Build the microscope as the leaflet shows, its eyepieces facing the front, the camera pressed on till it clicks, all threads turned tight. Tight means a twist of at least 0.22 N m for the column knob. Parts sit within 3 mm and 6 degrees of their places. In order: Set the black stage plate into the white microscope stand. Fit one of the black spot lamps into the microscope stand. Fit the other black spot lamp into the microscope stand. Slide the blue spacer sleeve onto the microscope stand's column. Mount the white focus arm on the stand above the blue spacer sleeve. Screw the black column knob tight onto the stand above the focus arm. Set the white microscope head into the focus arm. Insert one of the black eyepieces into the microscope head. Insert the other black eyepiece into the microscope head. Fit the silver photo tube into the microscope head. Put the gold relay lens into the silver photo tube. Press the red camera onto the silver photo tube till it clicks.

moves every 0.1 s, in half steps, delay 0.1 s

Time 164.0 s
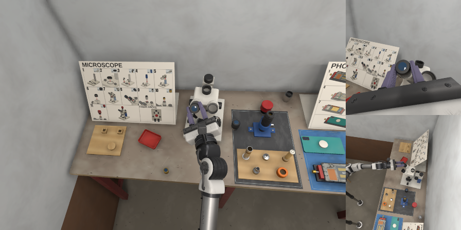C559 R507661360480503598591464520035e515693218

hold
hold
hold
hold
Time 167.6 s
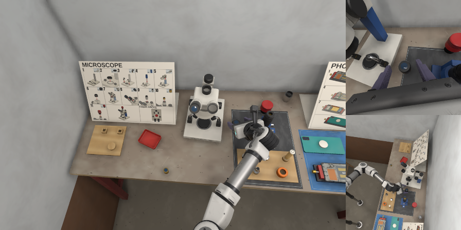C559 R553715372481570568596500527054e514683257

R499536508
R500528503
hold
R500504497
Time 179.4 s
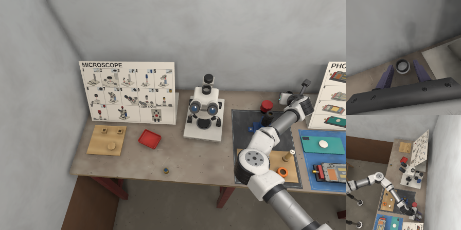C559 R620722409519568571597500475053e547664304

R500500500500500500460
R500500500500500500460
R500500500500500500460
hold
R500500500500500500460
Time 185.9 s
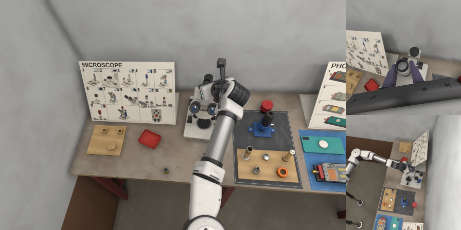C559 R519663383475567570594500533033e507635256

R500504500
hold
hold
hold
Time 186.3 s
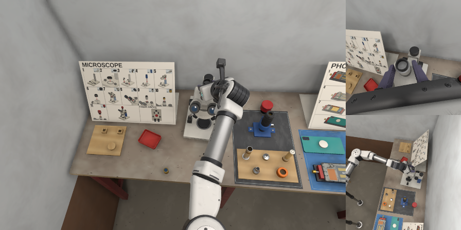C559 R519663383475567570594500533047e507635256

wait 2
R504476492
R507452482
R508436474
R509436468
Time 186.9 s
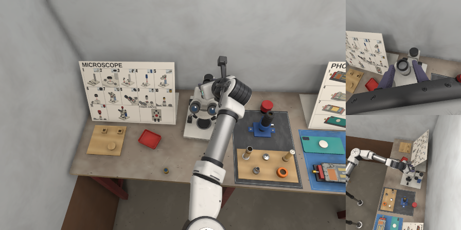C559 R520657381475567570594500533047e507631254

R506444451498498501500
R500454427497496500503
R492474399496494498500
R481496382496492498505
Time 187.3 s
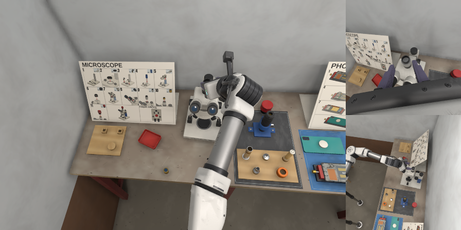C559 R520645368474568569594500535047e506625242

R460516383494488499500
R436530398493486498508
R409544428496486498500
R393558457499486498500
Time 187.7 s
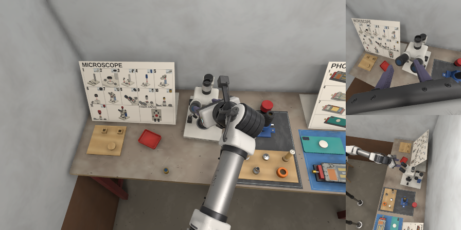C559 R510649345469570564590500543055e504629221

R398576467500486500500e496546455
R415590464500488500500e499546456
R432600456501490502500
R448608451501492502500
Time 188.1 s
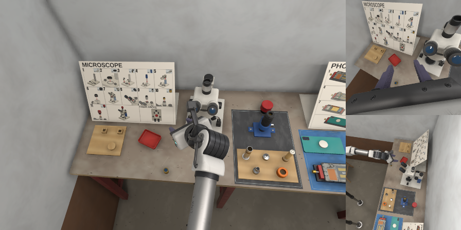C559 R490666338463570561586500551055e504640211

R462614449501494502500
R468614447502494503500
R469612446504494502500
R474608449503494500500
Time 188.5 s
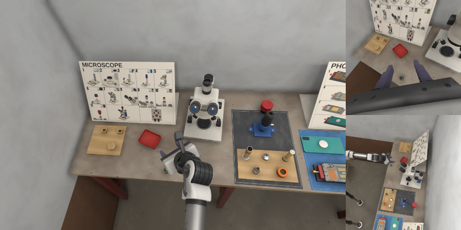C559 R481690326459568560583500555055e507657199

R480594460501494502500e521552464
R485578474e518544477
R492558486e512534489
R497540492
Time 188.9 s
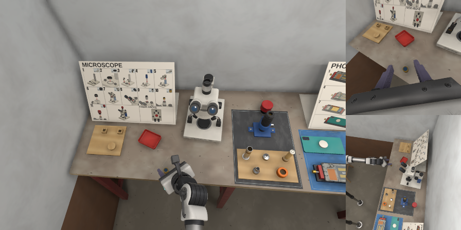C559 R477709319457567560582500558055e511667193

R499520498
hold
hold
hold
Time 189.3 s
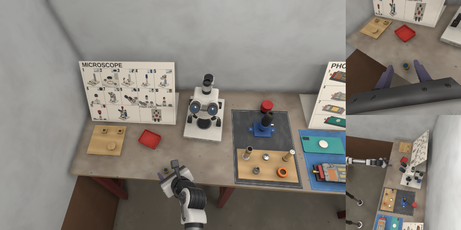C559 R477713319457568560581500558055e511669193

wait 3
R496516508500500500494
R490532517500500500486
R488542521
R489542518
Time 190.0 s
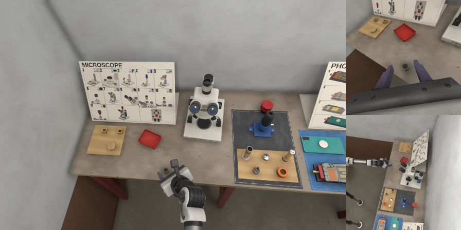C559 R476717321457568560582500558052e511672197

R494534512
R496524505
R498512501
hold
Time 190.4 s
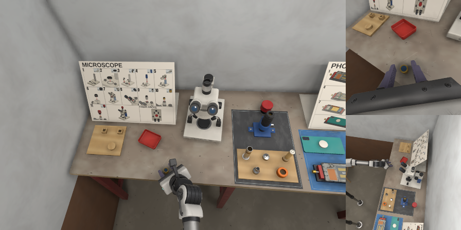C559 R475724323457568560582500558041e511676199

hold
R500500500502498499460
hold
R500500500500500500500
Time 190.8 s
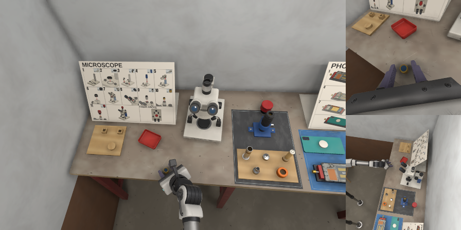C559 R475724323457567560581500559032e512676199

hold
hold
hold
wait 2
R501468502e492474499
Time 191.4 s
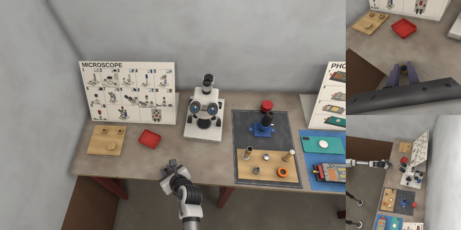C559 R475724323457567560581500558020e512676199

R502430506
R509400516500504500500
R514386525500506500500
R520376533500506500500e478422524
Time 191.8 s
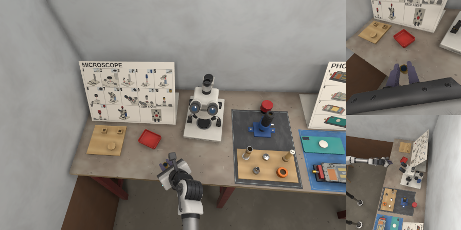C559 R476705326458567561582500557020e508664200

R520376537501506502500e480422527
R522378539501508502500e484426532
R520380540502508499500e485428534
R518378544502508499500
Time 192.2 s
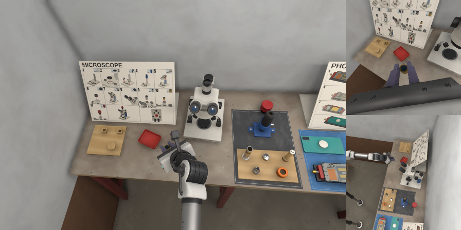C559 R481679334461567563585500552020e504648207

R519380548501510502500
R518384557501510502500
R521392564501510502500
R539414576500512500500
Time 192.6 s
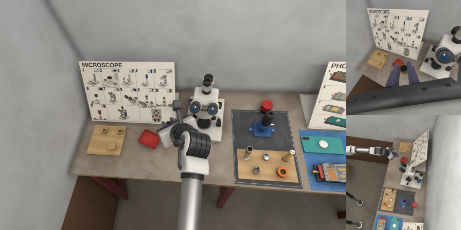C559 R485654346466566566589500546020e503634219

R562438583500512500500
R581464582500512500500
R588486574500510500500
R580500560500508500500
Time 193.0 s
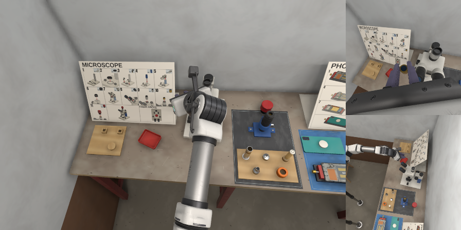C559 R501645363472567569592500538020e504627236

R566506545500508500500
R548506531
R536502521500504500500
R518502511
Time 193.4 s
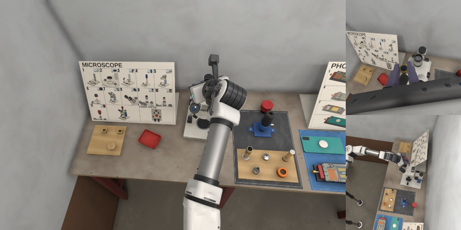C559 R512646371474567570594500534020e506626244

R505500504
R500500500
hold
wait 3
R510504520
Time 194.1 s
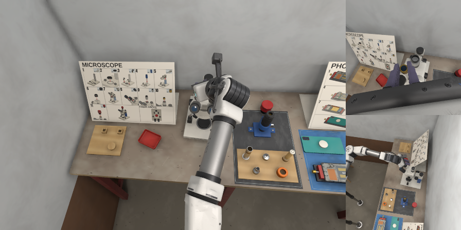C559 R513646371475567570594500534020e506626245

R518506541
R524508555
R522510553
R518514537
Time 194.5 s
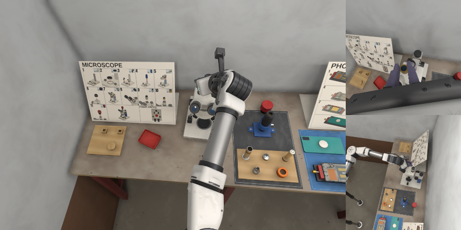C559 R517647380475567570594500534020e508626255

R509518518
R503512508
R501504502
R502500499499500498500
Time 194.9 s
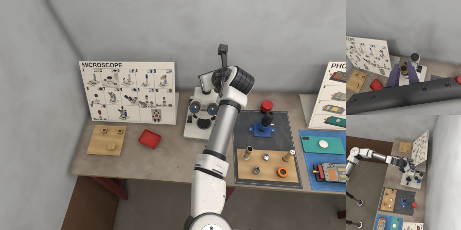C559 R518650384475567570594500534020e509627257

hold
hold
R498500501
R498504501
R500508500
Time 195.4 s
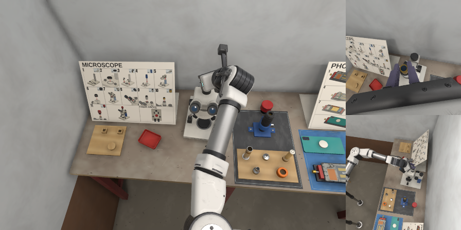C559 R518650384475568569594500534020e509627258

R500510500
R500508500
R500508500
R500510500
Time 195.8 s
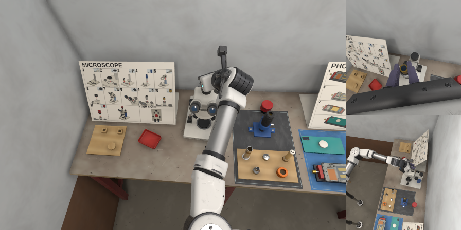C559 R518652384475568569594500534020e509628257

R500510500
R500510500
R500510500
R500512500
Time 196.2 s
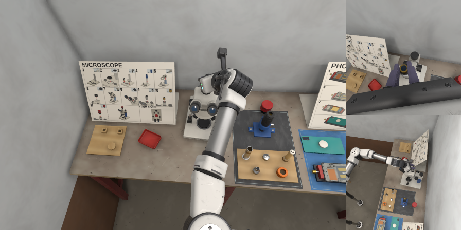C559 R519654384475567570594500534020e509629257

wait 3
R500510500497500500515
hold
R500508500
hold
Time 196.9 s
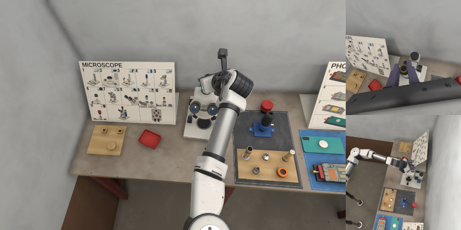C559 R519654384475567570594500534020e508629257

hold
hold
hold
hold
hold
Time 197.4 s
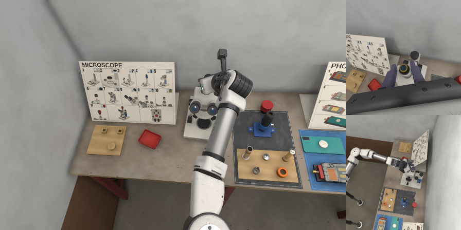C559 R519655384475568569594500534035e508629257

R505478486
R512456476500498500505
R526446481502494499500
R544450499502490499517
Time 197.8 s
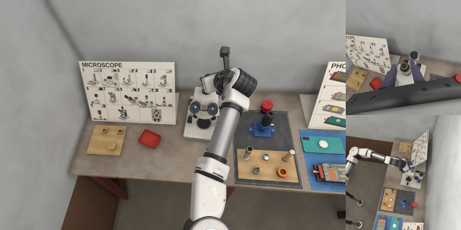C559 R521647380474567569593500536035e509625255

R568472531501482502500
R589492556504476502526
R606498558503476500500
R614492549501478502506
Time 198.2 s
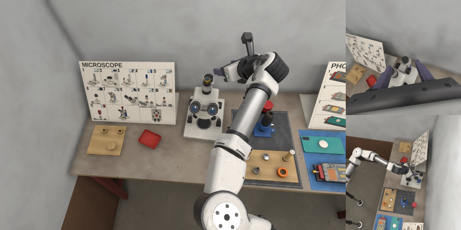C559 R539644389463566565587499549061e519618272

R618484541501480502500e577482597
R619484536501482502507e579504596
R621490532502482499500
R622496529502482499506
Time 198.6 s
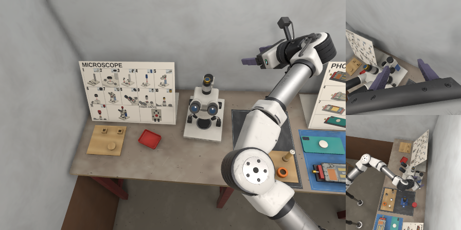C559 R565641397454566560579500561075e536617292

R617514523500482500500
R612540516500480500503
R590574507500480500500
R569598496500484500500
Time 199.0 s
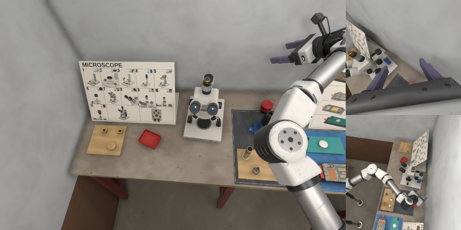C559 R588649400446566552569500572084e556619306

R539614486500486500500
R523622480500488500500
R509626478499490498500
R505628476499492498500
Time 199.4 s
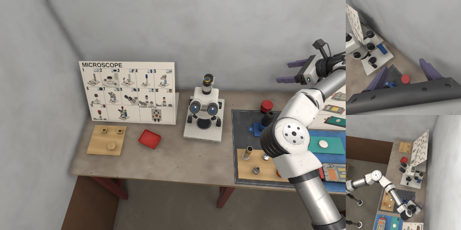C559 R594675397441566547562500578084e560631311

R501624474499492498500
R502618476499492498500
R501602482500492500500
R502584489
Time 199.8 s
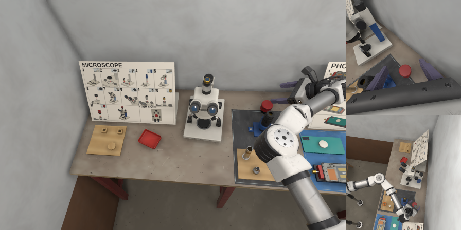C559 R594699392438566543557500582084e560644312

R501560494
R499538498
R499518498
hold
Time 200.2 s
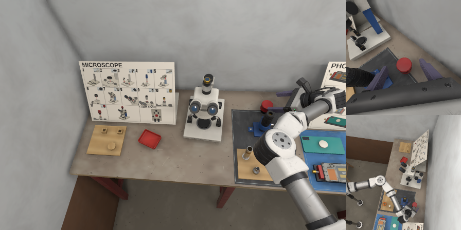C559 R594709391438566543557500582084e561649313

R500500500
hold
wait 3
R486514508499500498489
R475530516499500498485
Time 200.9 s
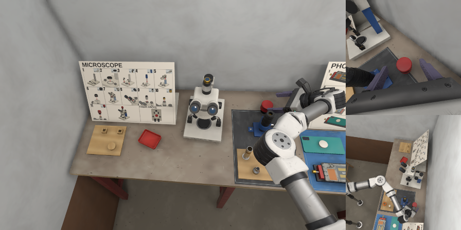C559 R593710391438566543557500582084e560649312

R474542515
R484544509500500500500
R492536506
R498528501
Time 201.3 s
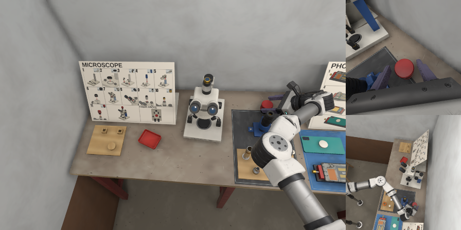C559 R589718394438567542556500583069e560654312

R500514500
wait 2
R500500500500500500460
R500500500500500500460
R500500500500500500460
